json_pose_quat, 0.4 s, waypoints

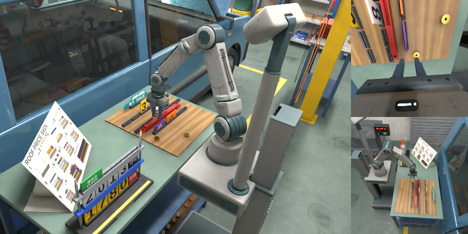R 480 -64 983, 0 0 -100, -100 1 0, 28. Base. Camera -256 1067 1905, 40 -72 -56, -84 -53 9
{"arm": {"position": [0.480, -0.064, 0.983], "rotation": [0.001, -0.705, 0.710, 0.003], "gripper": 0.028}, "base": [0.000, 0.000, 0.000]}

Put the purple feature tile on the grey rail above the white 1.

{"arm": {"position": [0.491, -0.117, 0.930], "rotation": [0.000, -0.704, 0.710, 0.001]}}
